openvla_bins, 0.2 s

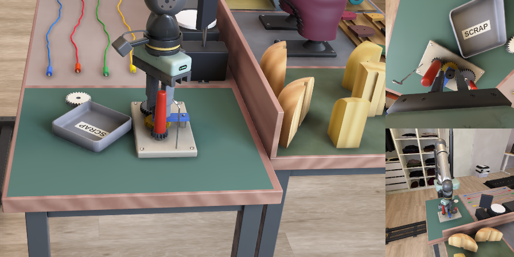R -65 -40 1158, -8 85 52, -68 -43 59, 27. Camera 642, 8 -85 -53

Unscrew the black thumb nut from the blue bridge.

128 128 128 129 130 129 0
